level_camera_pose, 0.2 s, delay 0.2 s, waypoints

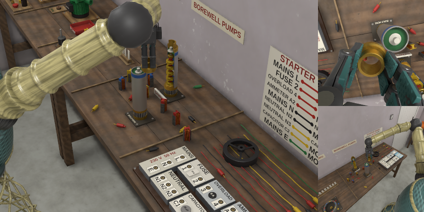R -44 942 1566, 0 100 0, -4 0 100, 39. Base. Camera 1248, 0 59 80, 100 1 0
R489736642500600500496500600039 B500500500

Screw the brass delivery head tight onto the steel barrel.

R479734652500600500483500598029
